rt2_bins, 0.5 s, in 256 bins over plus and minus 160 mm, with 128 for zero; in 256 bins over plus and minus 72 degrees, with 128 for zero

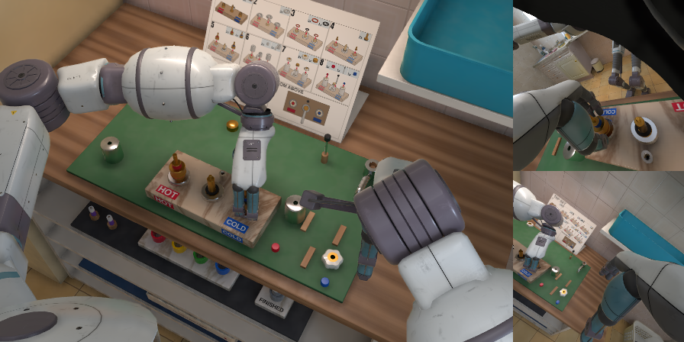R 628 -79 364, 0 0 -100, 90 44 0, 119, tips 21 -14 152, 30 130 154, 6 130 155. L 632 232 84, 0 0 -100, 66 75 0, 44, tips 22 -26 153, 34 -90 154, 9 -89 154. Base. Camera 236 -276 1043, 38 46 -80, 76 -65 -1

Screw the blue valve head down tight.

0 128 128 128 128 128 128 0 128 128 128 128 128 128 128 128 128 128 129 128 128 129 221 165 128 127 128 128 129 128 128 128 128 128 128 128
